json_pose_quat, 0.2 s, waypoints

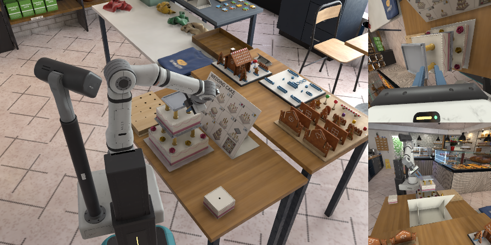R 239 -325 334, 58 20 -79, -74 -25 -62, 24. Base. Camera -964 11 1330, 73 -19 -66, -25 -97 1
{"arm": {"position": [0.239, -0.325, 0.334], "rotation": [0.265, -0.769, 0.550, -0.190], "gripper": 0.024}, "base": [0.000, 0.000, 0.000]}

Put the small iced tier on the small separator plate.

{"arm": {"position": [0.193, -0.317, 0.321], "rotation": [0.233, -0.782, 0.554, -0.167]}, "base": [-0.001, 0.000, 0.000]}
